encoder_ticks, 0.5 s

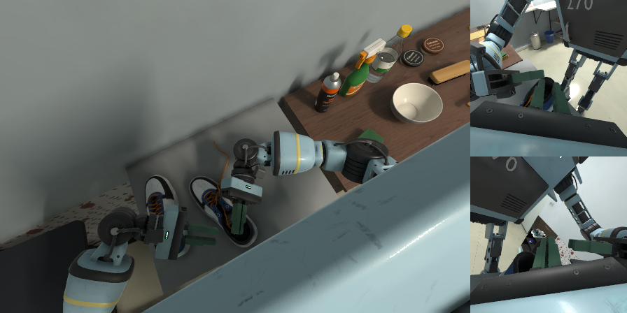R joints 71 24 -65 85 -34 85 -136, 355 2 156, -73 68 6, 50 48 72, 2. L joints 83 37 -64 99 -50 84 -96, 377 61 178, -61 -65 -44, -58 75 -31, 16. Torso joints 441. Base. Camera 307 -37 744, 33 -11 -94, -59 -80 -11
2856,2326,1313,3013,1658,3020,505,2,2996,2465,1316,3170,1476,3006,953,16,441,0,0,2048

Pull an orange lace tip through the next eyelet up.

2856,2326,1314,3013,1658,3020,505,0,2960,2341,1342,2986,1545,3160,718,16,441,0,0,2048
